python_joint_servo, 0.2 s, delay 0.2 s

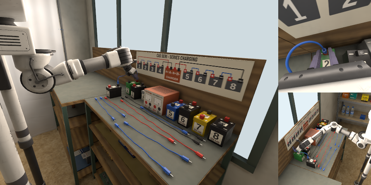R joints 12 104 -102 81 63 -65 78, 922 276 145, 69 3 -72, 3 -100 -1, 25. Torso joints 657. Base. Camera 236 -636 410, 59 74 -33, 79 -61 4
arm.servo_j([0.216, 1.811, -1.782, 1.414, 1.091, -1.136, 1.357])
arm.gripper.move(0.025)
torso.move(0.657)
base.move(0.000, 0.000, 0.000)

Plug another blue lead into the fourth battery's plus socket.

arm.servo_j([0.226, 1.821, -1.773, 1.434, 1.096, -1.147, 1.362])
